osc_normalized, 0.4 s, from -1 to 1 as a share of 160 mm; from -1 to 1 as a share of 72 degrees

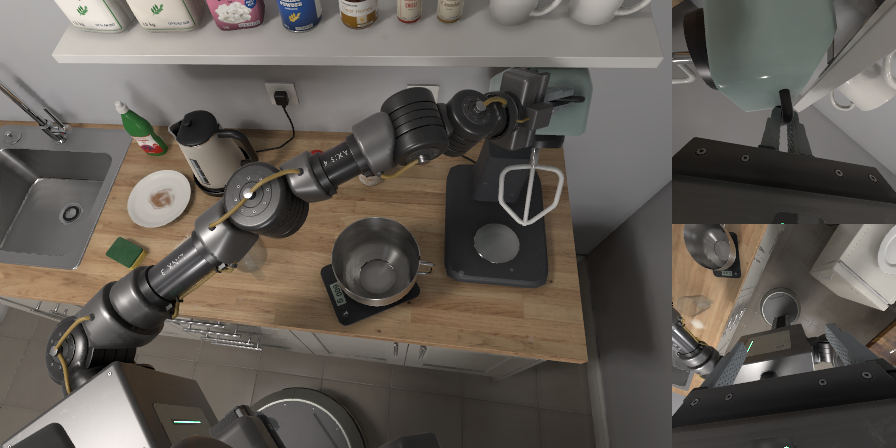R 295 -117 1589, 0 0 -100, 0 -100 0, 110. L 902 80 1407, 93 -18 -31, 35 34 87, 11. Camera 378 -117 1956, 18 41 -89, 79 -60 -12

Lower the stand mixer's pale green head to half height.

[0.000, 0.000, 0.000, 0.000, 0.000, 0.000, -1.00, -0.142, -0.139, -0.138, 0.055, -0.058, 0.004, 0.99]
